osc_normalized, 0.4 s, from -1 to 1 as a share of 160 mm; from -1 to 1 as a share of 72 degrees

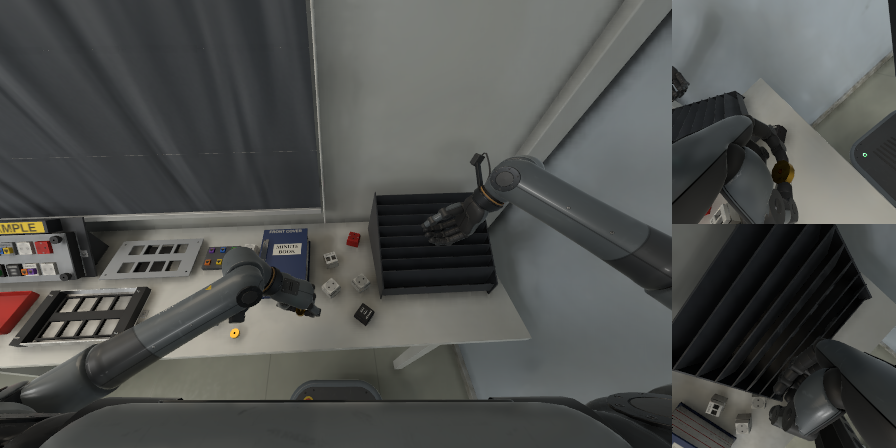R 500 -250 253, -3 87 -50, 2 -49 -87, 13, tips 17 32 123, 25 62 125, 6 61 125, -14 62 121. L 330 90 114, 1 0 -100, 7 100 0, 9, tips 16 -28 108, 25 -62 109, 6 -44 66, -13 -41 58. Base. Head 0 50. Camera 126 0 722, 64 0 -77, 0 -100 0

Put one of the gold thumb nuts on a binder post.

[0.000, 0.000, 0.000, 0.000, 0.000, 0.000, 0.72, 0.000, 0.000, 0.000, 0.000, 0.000, 0.000, 0.000, 0.000, 0.000, 0.000, 0.000, 0.000, 0.389, 0.235, 0.132, 0.001, 0.002, 0.057, 1.00, 0.000, 0.000, 0.000, 0.000, 0.000, 0.000, 0.000, -0.007, -0.009, -0.001, -0.006, -0.005, 0.000, 0.000, 0.000, 0.000, 0.000]
